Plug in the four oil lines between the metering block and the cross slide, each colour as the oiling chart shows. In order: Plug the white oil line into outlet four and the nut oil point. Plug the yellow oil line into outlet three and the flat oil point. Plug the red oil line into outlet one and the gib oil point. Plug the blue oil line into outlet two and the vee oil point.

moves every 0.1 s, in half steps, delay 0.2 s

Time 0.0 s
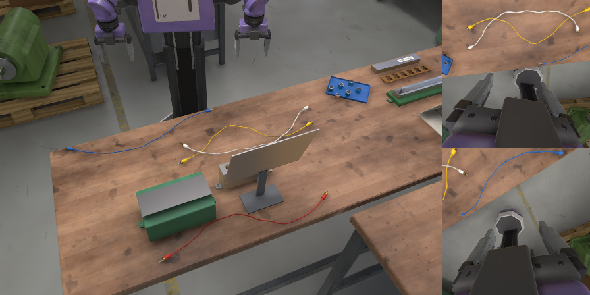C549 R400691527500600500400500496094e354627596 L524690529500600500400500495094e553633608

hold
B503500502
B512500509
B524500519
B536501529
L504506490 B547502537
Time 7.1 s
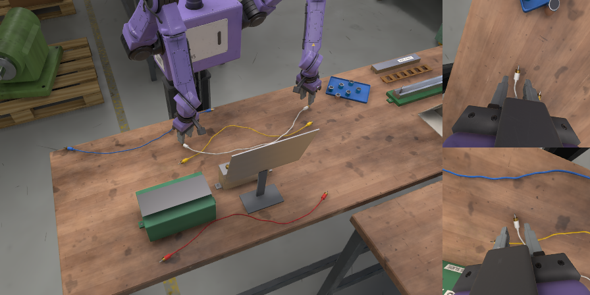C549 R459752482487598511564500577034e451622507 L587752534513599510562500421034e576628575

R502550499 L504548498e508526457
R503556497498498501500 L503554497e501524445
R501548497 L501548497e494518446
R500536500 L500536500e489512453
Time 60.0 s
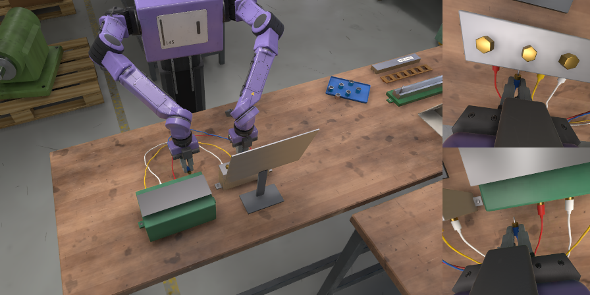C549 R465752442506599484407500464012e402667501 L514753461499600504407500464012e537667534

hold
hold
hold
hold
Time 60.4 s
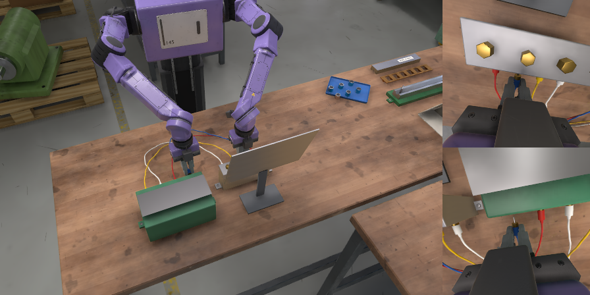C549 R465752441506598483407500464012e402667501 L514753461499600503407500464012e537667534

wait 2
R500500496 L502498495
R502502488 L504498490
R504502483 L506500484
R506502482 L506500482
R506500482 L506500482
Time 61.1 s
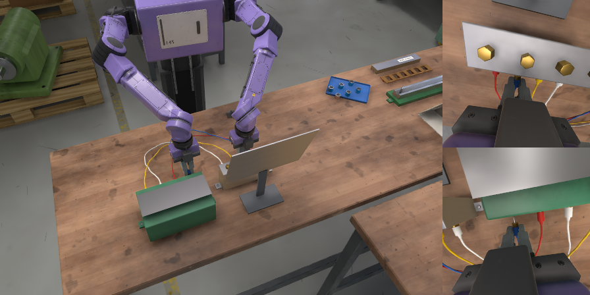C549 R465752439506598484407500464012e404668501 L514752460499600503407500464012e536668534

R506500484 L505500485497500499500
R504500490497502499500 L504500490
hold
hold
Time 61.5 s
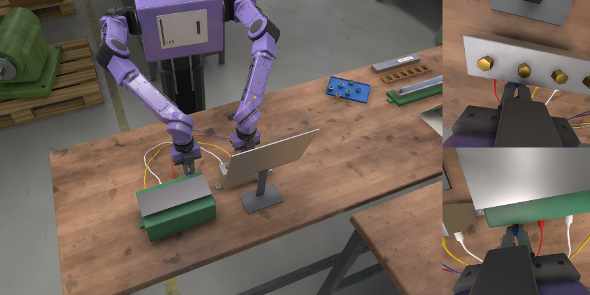C549 R466752437506598484407500464012e406670501 L515752457499600503407500464012e534671533

R500500496500500500500
R499500498
hold
R499500498 L501500497
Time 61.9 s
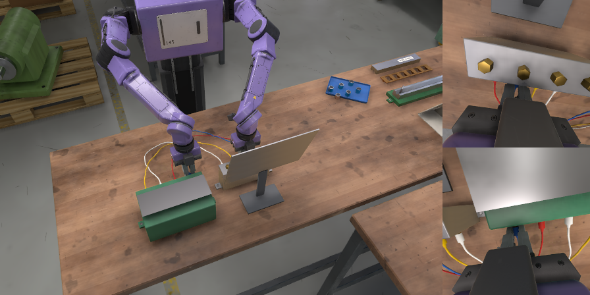C549 R466752437507598483407500464012e406670501 L515753457499600502407500464012e534671533

R503500492 L503502492
R506502484497500499500 L506502484
R512502471 L510504472497500499500
R515504463 L515504463
R512504467497500499500 L512504467
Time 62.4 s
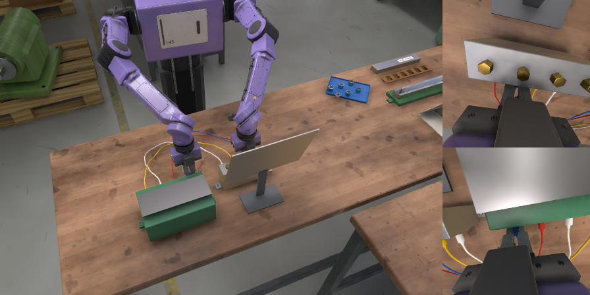C549 R467752436507598483407500464012e408672501 L516752456499600503407500464012e532673532

hold
hold
hold
hold
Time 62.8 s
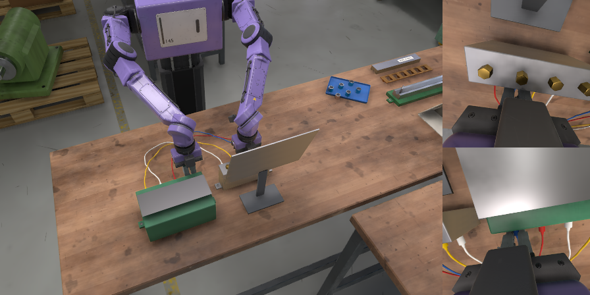C549 R467752435506598484407500464012e411675502 L516752455499600503407501464012e529677531

R505502487497500497500 L505502485
R500500500499500498500 L499500498498498501500
R499500503 L498500501
hold
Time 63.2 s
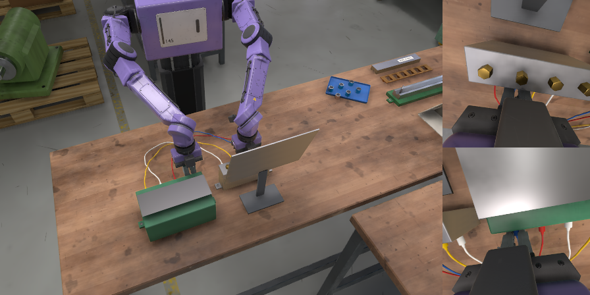C549 R467752435506598483407500464012e409673501 L516752455499600503407500464012e531674531

L500500500500500500500
hold
hold
hold
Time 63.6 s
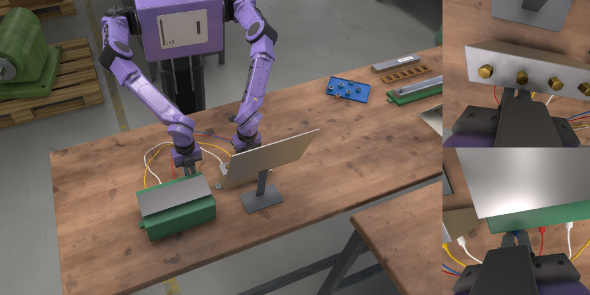C549 R467752435507598483407500464012e408671501 L516752455499600503407500464012e532673532

R500500500500500500532 L500500500500500500524
hold
hold
hold
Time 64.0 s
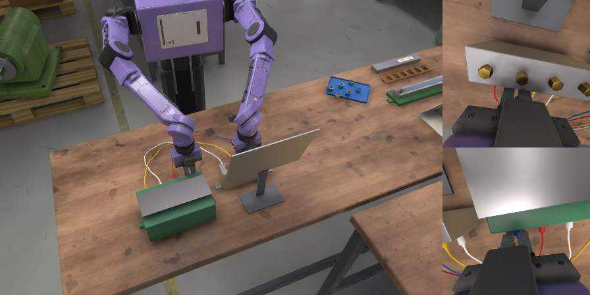C549 R467752435507598483407500464042e408671501 L516752455499600503407500464036e532673532

R499496503 L498496501e508504503
R498478505 L498480505e514488507
R495454513 L497456512
R492418523e466444506 L492418523
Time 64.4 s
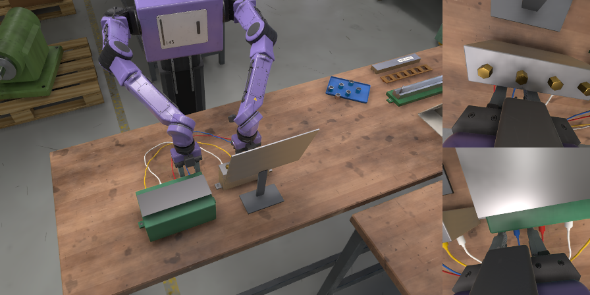C549 R467751436507598483407500464044e407670501 L516751455499600503407500464036e533673532

R486388534e455428511 L486388534
R483366542e449416519 L484366544
R481360547e450414525 L481360547
R483370546e456422529 L483370546
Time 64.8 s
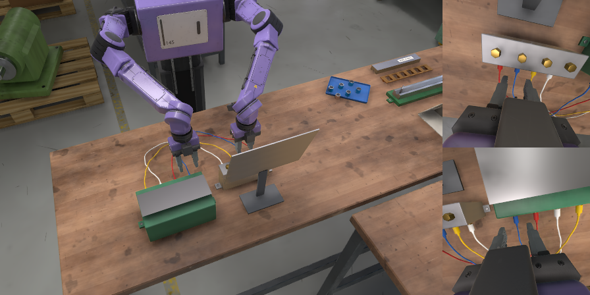C549 R465735440507598483407500464044e400659503 L514736460499600503407500464036e537660536

R485386541e464436528 L485386541
R488410533e473452524 L488410533
R491432525 L491432525
R494458516 L494460516
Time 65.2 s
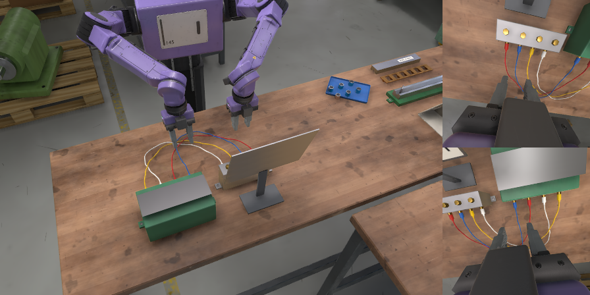C549 R462715447507598483407500464044e393647508 L511715467499600503407500464036e540647543

L497482508
hold
hold
hold
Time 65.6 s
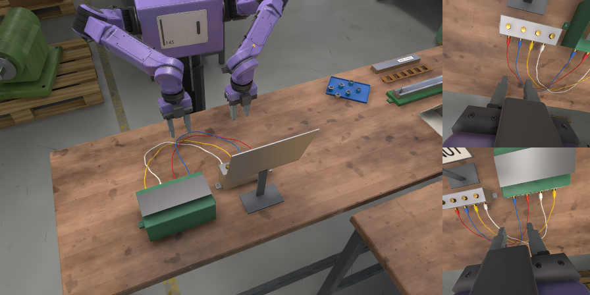C549 R461709449507598483407500464044e392644510 L511710469499600503407500464036e540644545

hold
hold
hold
hold
hold
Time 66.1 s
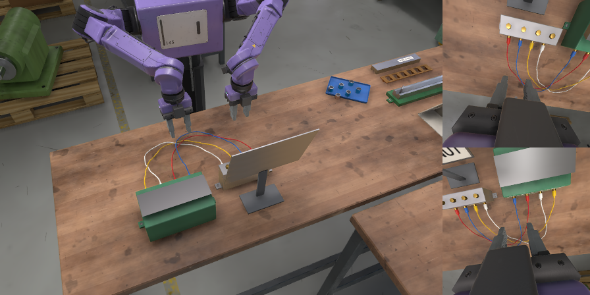C549 R461709449507598483407500464044e392644509 L511710469499600503407500464036e540644545

hold
hold
hold
hold
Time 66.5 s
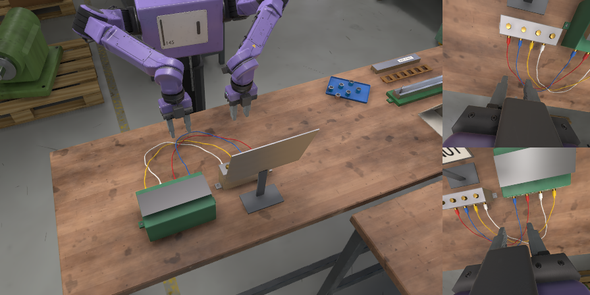C549 R461709449507598483407500464044e392644509 L511710469499600503407500464036e540644545

hold
hold
hold
hold
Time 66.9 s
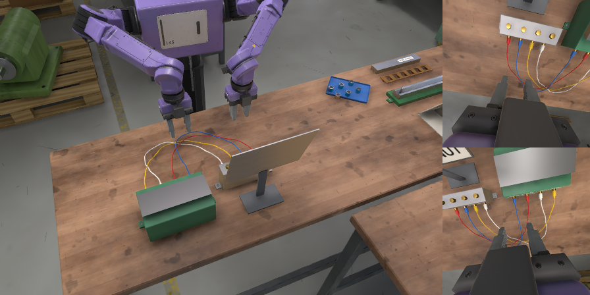C549 R461709449507598483407500464044e392644509 L511710469499600503407500464036e540644545

done
